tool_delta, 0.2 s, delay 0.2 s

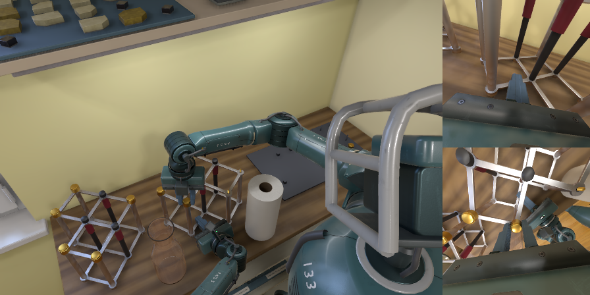R -107 721 543, 0 100 0, 100 0 -2, 24. L -82 880 579, -55 29 79, 82 -1 57, 0. Base. Camera 906, -1 69 73, 100 1 0

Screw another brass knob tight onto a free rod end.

R501500500499500502489 L491498501500497500500
